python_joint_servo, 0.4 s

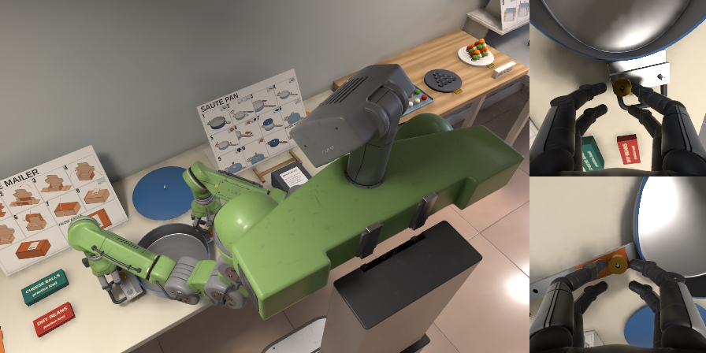R joints -43 35 12 54 135 127 102, 485 179 887, 0 0 -100, 24 97 -1, 32, tips 19 -24 147, 18 24 147, -18 24 146, -18 -24 146. L joints 40 21 19 68 128 138 81, 463 520 884, 0 1 -100, -99 13 0, 32, tips 19 25 147, 18 -24 146, -18 -23 146, -18 24 146. Torso joints 754. Base. Camera -282 346 2041, 57 -28 -77, -48 -88 -3
right.servo_j([-0.749, 0.614, 0.212, 0.941, 2.358, 2.209, 1.779])
right.gripper.move(0.032)
right.move_thumb(0.019, -0.024, 0.147)
right.move_index(0.018, 0.024, 0.147)
right.move_middle(-0.018, 0.024, 0.146)
right.move_ring(-0.018, -0.024, 0.146)
left.servo_j([0.696, 0.368, 0.325, 1.193, 2.225, 2.400, 1.406])
left.gripper.move(0.032)
left.move_thumb(0.019, 0.025, 0.147)
left.move_index(0.018, -0.024, 0.146)
left.move_middle(-0.018, -0.023, 0.146)
left.move_ring(-0.018, 0.024, 0.146)
torso.move(0.754)
base.move(0.000, 0.000, 0.000)

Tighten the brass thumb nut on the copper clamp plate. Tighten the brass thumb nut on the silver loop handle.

right.servo_j([-0.749, 0.614, 0.211, 0.941, 2.358, 2.208, 1.780])
right.gripper.move(0.018)
right.move_thumb(0.019, -0.017, 0.146)
right.move_index(0.018, 0.018, 0.147)
right.move_middle(-0.018, 0.018, 0.146)
right.move_ring(-0.018, -0.016, 0.146)
left.servo_j([0.700, 0.349, 0.333, 1.209, 2.220, 2.408, 1.398])
left.gripper.move(0.026)
left.move_thumb(0.019, 0.024, 0.146)
left.move_index(0.018, -0.017, 0.146)
left.move_middle(-0.018, -0.017, 0.146)
left.move_ring(-0.018, 0.018, 0.146)
